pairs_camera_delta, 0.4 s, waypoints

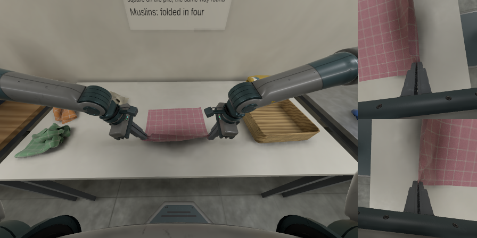R 150 80 564, -14 54 83, 1 -84 55, 2. L -162 80 565, 31 51 80, 2 84 -55, 3. Base. Head 0 49. Camera 575, 0 -66 -75

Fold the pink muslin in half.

R: position x=+0 y=-8 z=+0 rotation rx=-0.3 ry=-0.2 rz=-0.2 grip=+1 | L: position x=-1 y=-7 z=-1 rotation rx=-0.6 ry=-0.4 rz=+0.3 grip=+3 | base forward=+0 left=+0 turn_left=+0.0 | head pan=+0.0 tilt=-0.2
